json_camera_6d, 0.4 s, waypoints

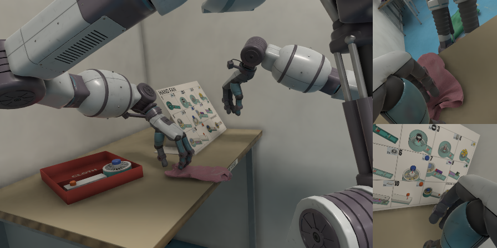R 192 -57 1124, 8 97 22, -38 -17 91, 32, tips 22 32 153, 30 84 155, 6 84 154. L -46 132 953, 9 97 22, -89 -3 46, 46, tips 21 -25 153, 30 -91 155, 6 -91 155. Base. Camera 358, -8 -97 -21
{"right": {"position": [0.192, -0.057, 1.124], "rotation": [-0.920, 0.161, -0.357, -0.382, -0.174, 0.908], "gripper": 0.032, "thumb": [0.022, 0.032, 0.153], "index": [0.030, 0.084, 0.155], "middle": [0.006, 0.084, 0.154]}, "left": {"position": [-0.046, 0.132, 0.953], "rotation": [-0.453, 0.237, -0.859, -0.887, -0.026, 0.461], "gripper": 0.046, "thumb": [0.021, -0.025, 0.153], "index": [0.030, -0.091, 0.155], "middle": [0.006, -0.091, 0.155]}, "base": [0.000, 0.000, 0.000]}

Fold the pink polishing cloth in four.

{"right": {"position": [0.193, -0.057, 1.124], "rotation": [-0.920, 0.161, -0.357, -0.382, -0.174, 0.908], "gripper": 0.032, "thumb": [0.021, 0.031, 0.154], "index": [0.030, 0.084, 0.155], "middle": [0.006, 0.085, 0.154]}, "left": {"position": [-0.025, 0.117, 0.939], "rotation": [-0.462, 0.234, -0.856, -0.882, -0.019, 0.471], "gripper": 0.028, "thumb": [0.021, -0.036, 0.153], "index": [0.030, -0.081, 0.155], "middle": [0.006, -0.082, 0.155]}, "base": [-0.001, 0.000, -0.001]}
